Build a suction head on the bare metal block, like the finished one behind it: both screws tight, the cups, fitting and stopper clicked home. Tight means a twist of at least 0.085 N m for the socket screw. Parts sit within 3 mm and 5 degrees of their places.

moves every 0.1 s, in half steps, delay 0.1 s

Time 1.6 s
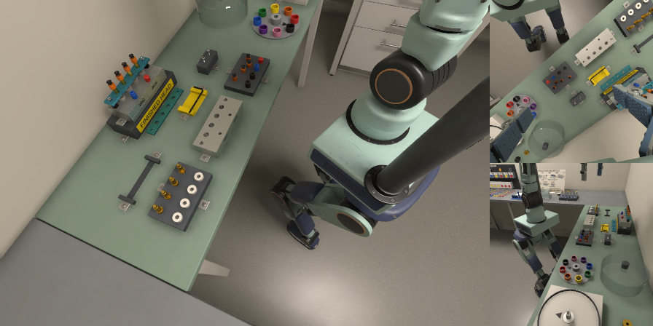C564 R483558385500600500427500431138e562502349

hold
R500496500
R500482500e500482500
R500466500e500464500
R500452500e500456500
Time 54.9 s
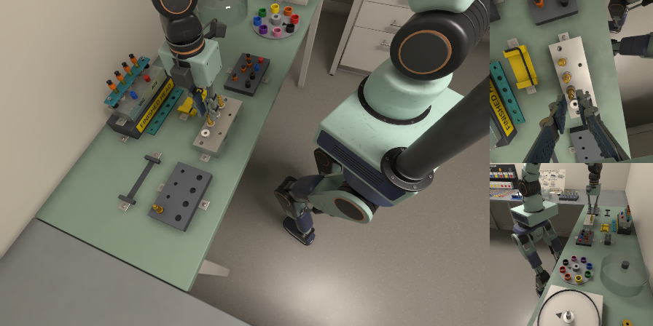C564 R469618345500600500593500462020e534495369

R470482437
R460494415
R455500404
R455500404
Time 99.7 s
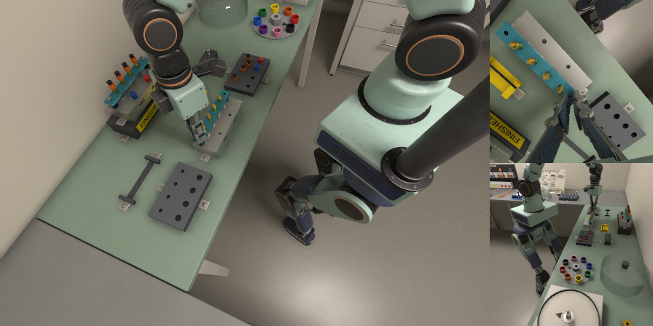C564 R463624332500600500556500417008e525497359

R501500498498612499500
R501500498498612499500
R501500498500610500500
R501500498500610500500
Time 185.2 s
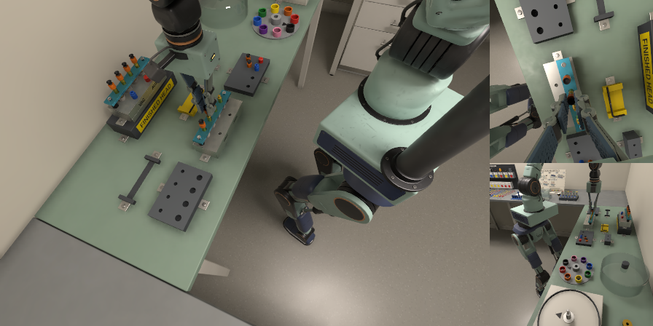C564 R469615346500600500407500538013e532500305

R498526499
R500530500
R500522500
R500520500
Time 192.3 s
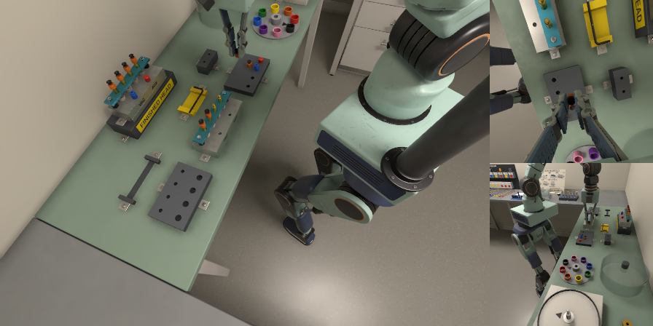C564 R486615391500600501407500538013e524496330

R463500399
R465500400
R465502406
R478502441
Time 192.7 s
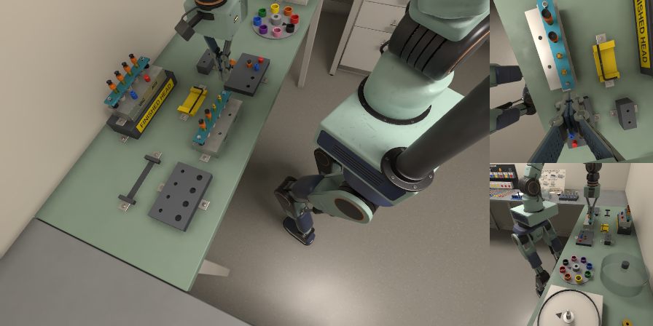C564 R478615369500600501407500538000e529496317

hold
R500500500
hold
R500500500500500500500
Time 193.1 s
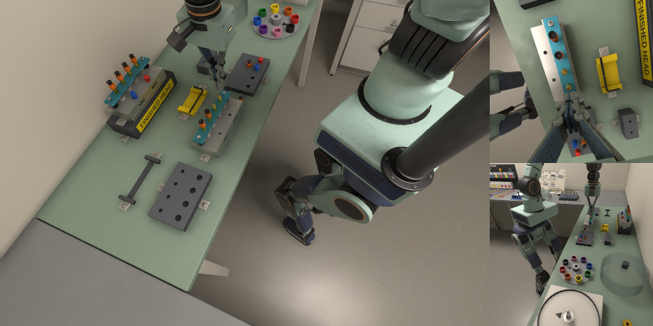C564 R476615364500600500407500538000e530497314

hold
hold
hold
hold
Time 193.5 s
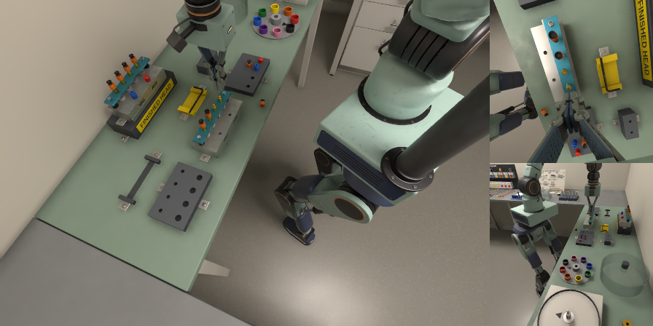C564 R476615364500600500407500538000e530497314

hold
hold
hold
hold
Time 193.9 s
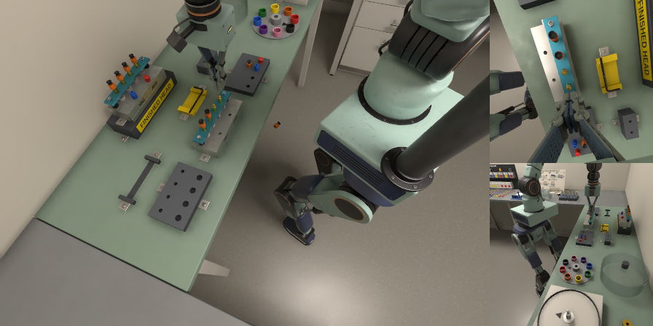C564 R476615364500600500407500538000e530497314

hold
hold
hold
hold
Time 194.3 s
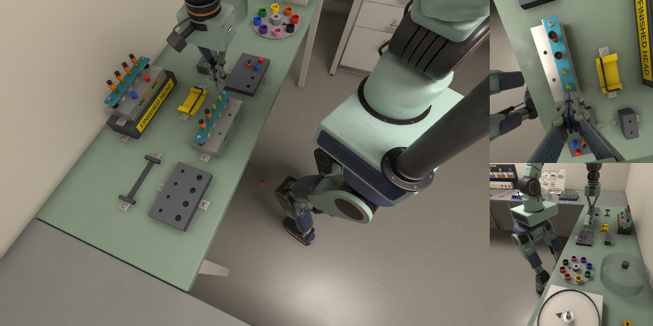C564 R476615364500600500407500538000e530497314

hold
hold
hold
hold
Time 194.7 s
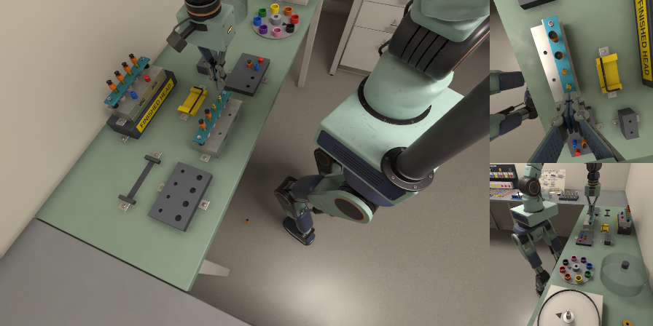C564 R476615364500600500407500538000e530497314

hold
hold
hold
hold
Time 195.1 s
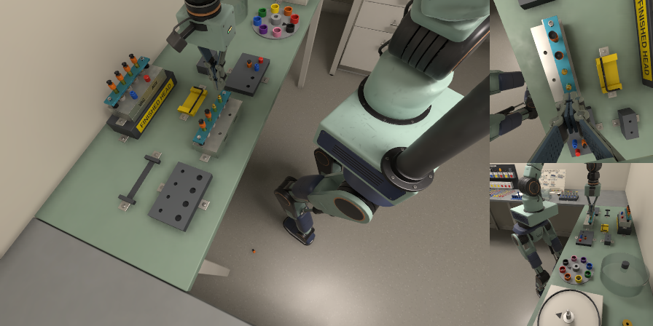C564 R476615364500600500407500538000e530497314

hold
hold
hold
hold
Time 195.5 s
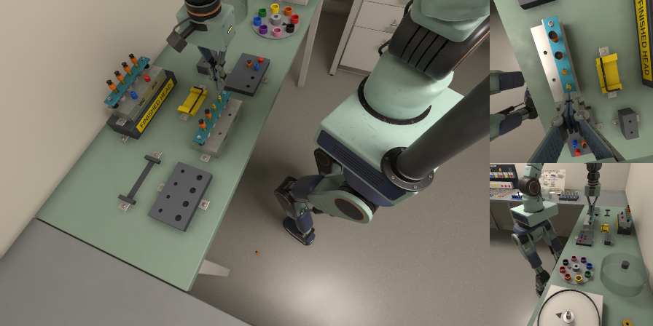C564 R476615364500600500407500538000e530497314

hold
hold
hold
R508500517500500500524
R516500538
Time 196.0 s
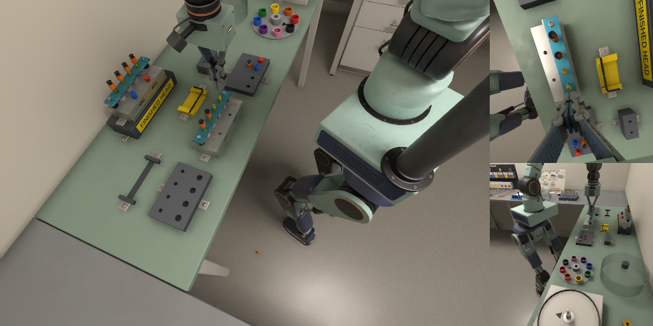C564 R476615364500600500407500538000e530497314

R524500559
R526500568
R522500559
R517500540
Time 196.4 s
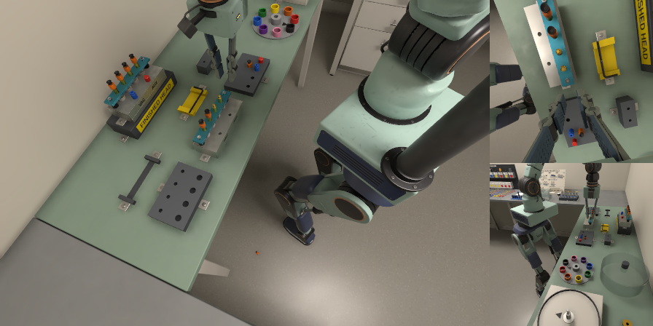C564 R480615375500600500407500538024e528496320

R510500522
hold
hold
hold
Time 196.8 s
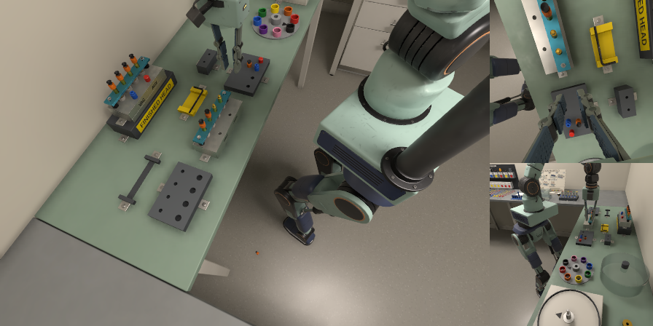C564 R483615381500600500407500538024e527496324

hold
hold
hold
R508492515500484500500
R517486534500466500500
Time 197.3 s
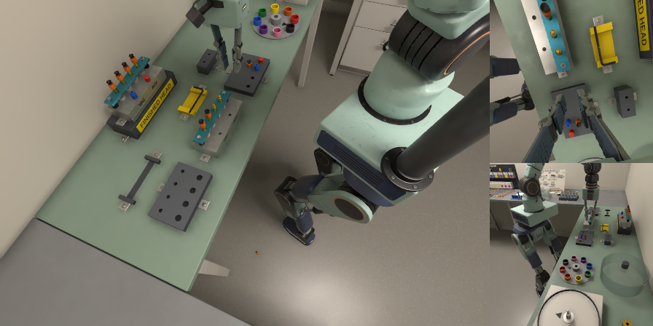C564 R483615381500600500407500536024e527496323

R529488558500446500500
R537496573500432500500e506488558
R540504576500426500500e502494559
R537512571500430500500
